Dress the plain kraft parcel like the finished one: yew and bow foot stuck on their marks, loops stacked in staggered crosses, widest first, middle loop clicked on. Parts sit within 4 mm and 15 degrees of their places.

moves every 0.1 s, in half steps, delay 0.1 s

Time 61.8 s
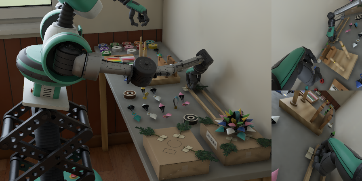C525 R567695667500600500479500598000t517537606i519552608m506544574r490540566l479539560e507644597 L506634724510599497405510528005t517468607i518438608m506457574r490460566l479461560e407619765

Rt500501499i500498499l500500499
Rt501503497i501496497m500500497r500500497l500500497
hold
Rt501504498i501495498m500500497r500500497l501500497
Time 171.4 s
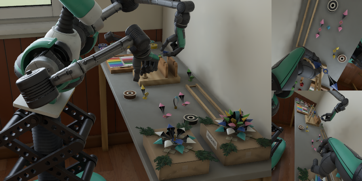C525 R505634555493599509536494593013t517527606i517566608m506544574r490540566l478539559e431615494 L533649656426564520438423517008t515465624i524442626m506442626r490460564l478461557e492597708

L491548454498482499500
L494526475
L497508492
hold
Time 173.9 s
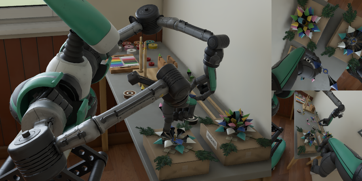C525 R525634469493599510536494593013t517527606i517566608m506544574r490540566l478539559e451615410 L552655564425564515437423512008t515465624i524442626m506442626r490460564l478461557e515599622

hold
hold
hold
hold
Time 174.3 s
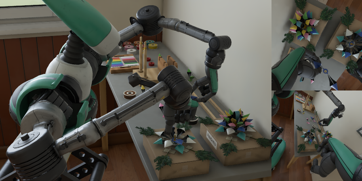C525 R525634469493599509536494593013t517527606i517566608m506544574r490540566l478539559e451615409 L552655564425564515437423513008t515465624i524442626m506442626r490460564l478461557e515599621

hold
hold
hold
hold
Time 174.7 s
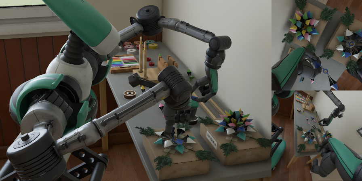C525 R525634469493599509536494593013t517527606i517566608m506544574r490540566l478539559e451615409 L552655563425564515437423513008t515465624i524442626m506442626r490460564l478461557e515599621

L493500477500492500500
L488500450500482500500
L482500425500472500500
L480500411500466500500e509488462
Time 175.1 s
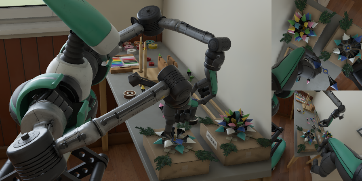C525 R525634469493599509536494593013t517527606i517566608m506544574r490540566l478539559e451615409 L550655554424564506436423505008t515465624i524442626m506442626r490460564l478461557e516598617

L477500405500460500500e508486460
L477502405501458498500e509488458
L480512417500466500500e508492460
L484522437498480499500
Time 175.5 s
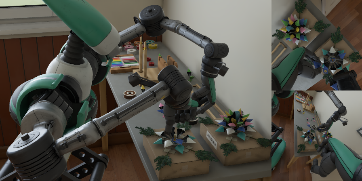C525 R525634469493599509536494593013t517527606i517566608m506544574r490540566l478539559e451615409 L546656534425564486437423488008t515465624i524442626m506442626r490460564l478461557e518596608

L492528465
L497524488500498500500
L499516502
L499506502
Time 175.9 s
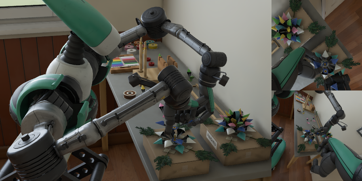C525 R525634469493599509536494593013t517527606i517566608m506544574r490540566l478539559e451615409 L545661529425564483437423485008t515465624i524442626m506442626r490460564l478461557e520597606

hold
hold
L508510497
L515522496
L510526498
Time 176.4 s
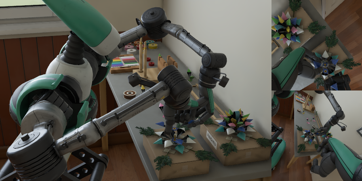C525 R525634469493599509536494593013t517527606i517566608m506544574r490540566l478539559e451615409 L546663529425564483437423485008t515465624i524442626m506442626r490460564l478461557e521599604

L500520500
L495512502
L495508502
L496506503
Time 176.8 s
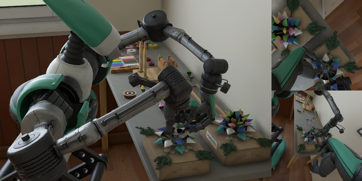C525 R525634469493599509536494593013t517527606i517566608m506544574r490540566l478539559e451615409 L546667529425564483437423485008t515465624i524442626m506442626r490460564l478461557e521600605

L497504501
L497506501
L498508499
hold
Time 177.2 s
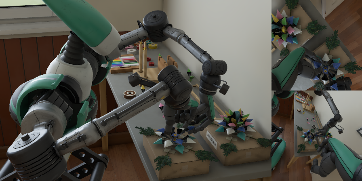C525 R525634469493599509536494593013t517527606i517566608m506544574r490540566l478539559e451615409 L546668529425564483437423485008t515465624i524442626m506442626r490460564l478461557e521600605

hold
hold
L498502504497502492500
L498506504495504487500t500498499
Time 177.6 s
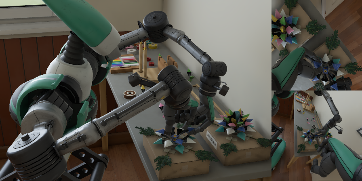C525 R525634469493599509536494593013t517527606i517566608m506544574r490540566l478539559e451615409 L546669529426565483437424486008t515465624i524442626m506442626r490460564l478461557e521601606

L496504503t500499500i500501500m500501500
Lt500501500i500499500m500499500
Lt500501500i500498500m500498500
L500500500t500502500i500497500m500497500
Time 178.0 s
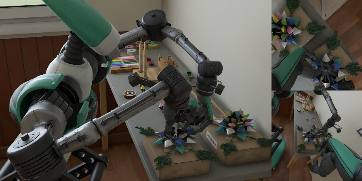C525 R525634469493599509536494593013t517527606i517566608m506544574r490540566l478539559e451615409 L545670530429568483433427488010t515466625i524441626m506442626r490460564l478461557e521600607

Lt500502500i500497500m500497500
Lt500503500i500496500m500496500r500500501l500500501
Lt500502500i500498500m500498500r500500502
Lt500501500l501500501
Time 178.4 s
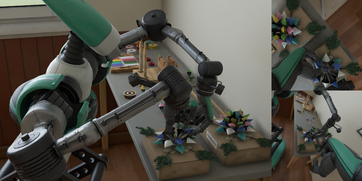C525 R525634469493599509536494593013t517527606i517566608m506544574r490540566l478539559e451615409 L545670530429568483433427488017t515469625i524437626m507437626r490460564l478461558e521600607

Ll501500501
hold
Ll500500501
hold
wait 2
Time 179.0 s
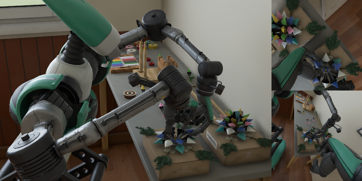C525 R525634469493599509536494593013t517527606i517566608m506544574r490540566l478539559e451615409 L545670530429568483433427488017t515470625i524437626m507437626r490460566l478461560e521600607

hold
hold
hold
hold
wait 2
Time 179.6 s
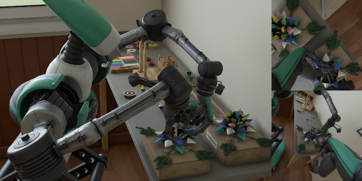C525 R525634469493599509536494593013t517527606i517566608m506544574r490540566l478539559e451615409 L545670530429568483433427488017t515470625i524437626m507437626r490460566l478461560e521600607

hold
hold
hold
hold
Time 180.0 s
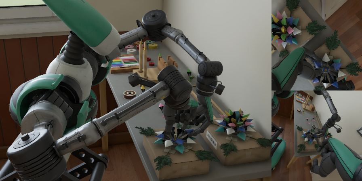C525 R525634469493599509536494593013t517527606i517566608m506544574r490540566l478539559e451615409 L545670530429568483433427488017t515470625i524437626m507437626r490460566l478461560e521600607

hold
L512498503e500498496
L524496505e502500492
L536494508e502500490
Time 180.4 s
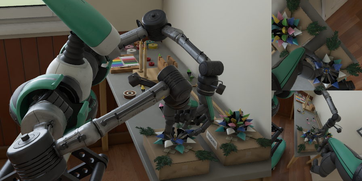C525 R525634469493599509536494593013t517527606i517566608m506544574r490540566l478539559e451616409 L547670530429568483433427488017t515470625i524437626m507437626r490460566l478461560e521600607

L545492513t500502500i500498500m500498500e505506489
L548486521501502498500
L542488533500510500500
L519476549500534500500
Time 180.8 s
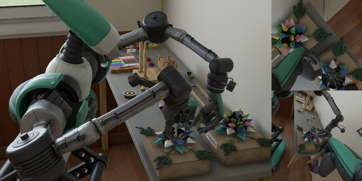C525 R525634469493599509536494593013t517527606i517566608m506544574r490540566l478539559e451615409 L557667535429568485432427490021t515471625i524435626m507435626r490460566l478461560e522602605

L489474566501558498500
L468474578502570496500e481488549
L459480587501574498500e476484555
L455490589501574498500
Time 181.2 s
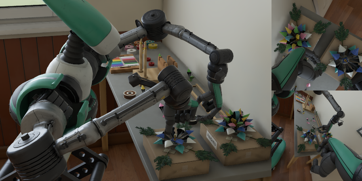C525 R525634469493599509536494593013t517527606i517566608m506544574r490540566l478539559e451615409 L552663551431570519434428521021t515471625i524435626m507435626r490460566l478461560e518600614

L456500588501574498500
L456518583501574498500
L458532580501574498500e472516560
L461548572501574498500e472518553
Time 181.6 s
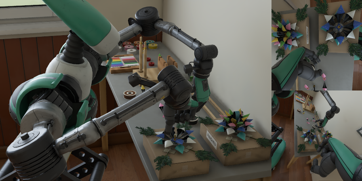C525 R525634469493599509536494593013t517527606i517566608m506544574r490540566l478539559e451615409 L544666570451571551453429552021t515472625i524435626m507435626r490460566l478461560e512602628

L465558565501572498500e471520551
L468558558501558498500
L474552550500540500500
L484540539500520500500
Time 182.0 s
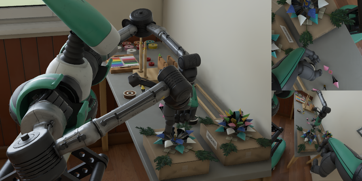C525 R525634469493599509536494593013t517527606i517566608m506544574r490540566l478539559e451615409 L538678583477571567477429567021t515472625i524435626m507435626r490460566l478461560e506607638

L490528526500508500500
L496514514
L498504504
hold
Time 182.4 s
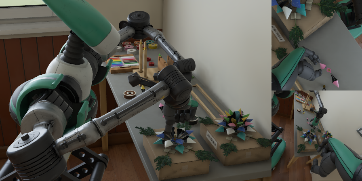C525 R525634469493599509536494593013t517527606i517566608m506544574r490540566l478539559e451615409 L537682587480571568480429568021t515472625i524435626m507435626r490460566l478461560e504609641

hold
L496512509500498500500
L492526516
L491528520500498500500
L493522519
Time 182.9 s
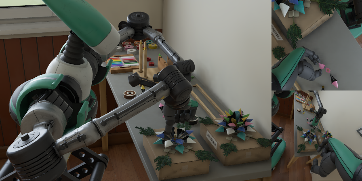C525 R525634469493599509536494593013t517527606i517566608m506544574r490540566l478539559e451615409 L536685589479571567479429568021t515472625i524435626m507435626r490460566l478461560e503611643

L494518517
L495514515
L497510512
L496508509
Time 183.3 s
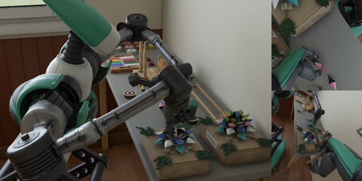C525 R525634469493599509536494593013t517527606i517566608m506544574r490540566l478539559e451615409 L534689592479571567479429568021t515472625i524435626m507435626r490460566l478461560e501613645

hold
hold
hold
Lt500494500i500507500m500506500
hold
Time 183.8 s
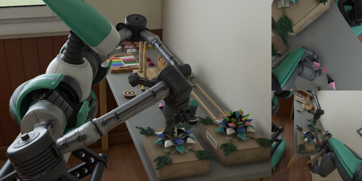C525 R525634469493599509536494593013t517527606i517566608m506544574r490540566l478539559e451615409 L534690593479571567479429568021t515471625i524435626m507435626r490460566l478461560e501613646

Lt500494499i500508499m500506499
L500500500t500495499i500508499m500506499
Lt501500500m500506500
Lt501498499i499501499m500501499
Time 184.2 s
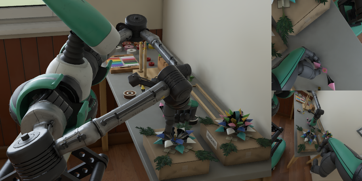C525 R525634469493599509536494593013t517527606i517566608m506544574r490540566l478539559e451615409 L534690593479571567479429568008t514466624i524444626m507443626r490460566l478461560e501613646

Lt501497499r500500499l501500499
Ll501500498
Lr500499498
hold
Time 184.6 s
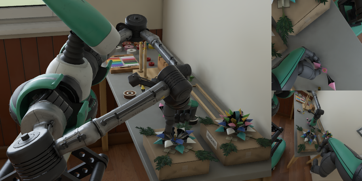C525 R525634469493599509536494593013t517527606i517566608m506544574r490540566l478539559e451615409 L534690593479571567479429568009t515466624i524443625m507442625r490460564l479461558e501613646

hold
L500478500
L500454496500498500500e493482501
L502432477500492500500e503470488
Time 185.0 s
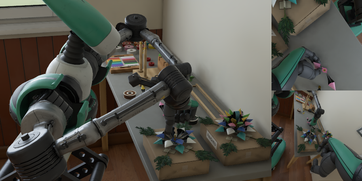C525 R525634469493599509536494593013t517527606i517566608m506544574r490540566l478539559e451615409 L534685593478571567479430568009t515466624i524443625m507442625r490459564l479461558e500612646

L507420457500484500500e517464473
L510412438500476500500e527456457
L513408426500470500500
L512414415500468500500
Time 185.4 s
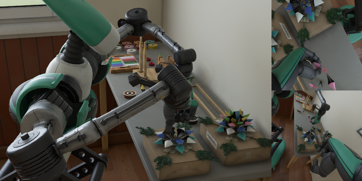C525 R525634469493599509536494593013t517527606i517566608m506544574r490540566l478539559e451615409 L536668581468571563468430563009t515466624i524443625m507442625r490459564l479461558e505603638

L512426404500468500500
L514450391499468502500e541462413
L516470383499468502500
L516486382500468500500
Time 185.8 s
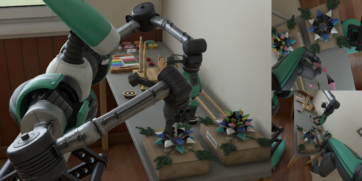C525 R525634469493599509536494593013t517527606i517566608m506544574r490540566l478539559e451615409 L539656559454571554455429554009t515466624i524443625m507442625r490459564l479461558e513595621

L516494382500468500500e535490399
L516496382500470500500e527494398
L515496385498472499500e521500399
L512504400498476499500e514508414
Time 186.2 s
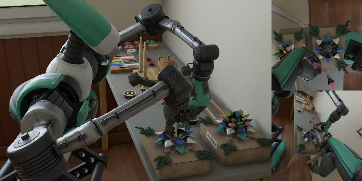C525 R525634469493599509536494593013t517527606i517566608m506544574r490540566l478539559e451615409 L542655533444570543444429543009t515466624i524443625m507442625r490459564l479461558e520595599

L511512421498480499500
L505526456500488500500
L502528486
L499520502
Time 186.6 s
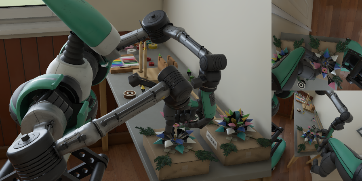C525 R525634469493599509536494593013t517527606i517566608m506544574r490540566l478539559e451615409 L543659522440570538440429537009t515466624i524443625m507442625r490459564l479461558e521597589

hold
hold
L500500500
L501502498
L502512492
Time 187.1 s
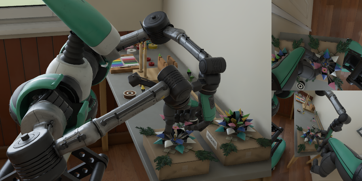C525 R525634469493599509536494593013t517527606i517566608m506544574r490540566l478539559e451615409 L543660522440571538440429537009t515466624i524443625m507442625r490459564l479461558e522598590

L501520483
L500524487
L497520496
L496514503
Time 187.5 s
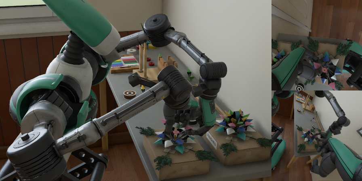C525 R525634469493599509536494593013t517527606i517566608m506544574r490540566l478539559e451615409 L544664520440570538440429537009t515466624i524443625m507442625r490459564l479461558e523600587

L497508505
L498506504
L499504502
L499506502
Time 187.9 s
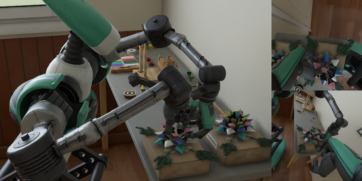C525 R525634469493599509536494593013t517527606i517566608m506544574r490540566l478539559e451615409 L543666521440571538440429537009t515466624i524443625m507442625r490459564l479461558e523601588

L499508502
hold
hold
hold
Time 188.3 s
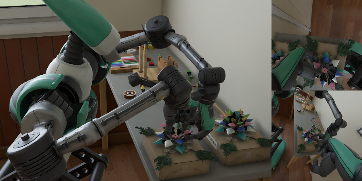C525 R525634469493599509536494593013t517527606i517566608m506544574r490540566l478539559e451615409 L543667521440571538440429537009t515466624i524443625m507442625r490459564l479461558e523601588

L501504503497500501500
L501508503t499498500i500501500m499500500
L501506503499500502500t500499500m499500500e499500502
Lt500501500i500499500m500499500e500498496
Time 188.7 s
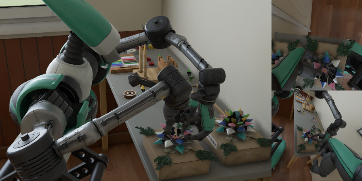C525 R525634469493599509536494593013t517527606i517566608m506544574r490540566l478539559e451615409 L543669521439570537441429538009t515466624i524443626m506442625r490459564l479461558e523602589

Lt501502500m501499500
Lt500502500i500498500m501498500
Lt500503500i500497500m500497500
Lt500501500i500496500m500497500r500500501l500500501
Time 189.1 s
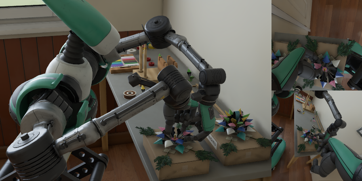C525 R525634469493599509536494593013t517527606i517566608m506544574r490540566l478539559e451615409 L543668521439570537441429538014t515469624i524441625m507440625r490459564l479461558e523602589

Lr500500502
Li500498500l500500501
Ll500500501
hold
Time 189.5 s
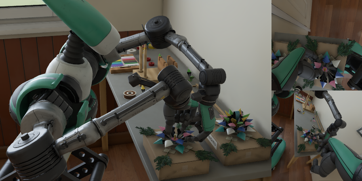C525 R525634469493599509536494593013t517527606i517566608m506544574r490540566l478539559e451615409 L543668521439570537441429538017t515469624i524437625m507438625r490459565l479461559e523602589

hold
hold
hold
hold
hold
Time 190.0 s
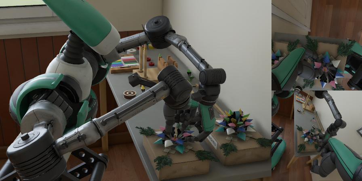C525 R525634469493599509536494593013t517527606i517566608m506544574r490540566l478539559e451615409 L543668521439570537441429538017t515469624i524437625m507438625r490459566l478461559e523602589

hold
hold
hold
hold
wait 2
